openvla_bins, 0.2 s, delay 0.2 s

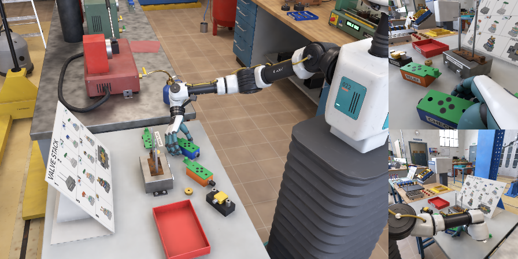R -38 74 1428, 44 89 8, -60 36 -72, 69, tips 15 4 124, 21 88 125, 4 88 125, -13 98 121, -28 94 107. Base. Camera 1725, 2 -82 -58

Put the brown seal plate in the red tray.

120 112 126 128 128 128 176 128 128 128 128 128 128 128 128 128 128 126 128 128 128 128 128 128 128
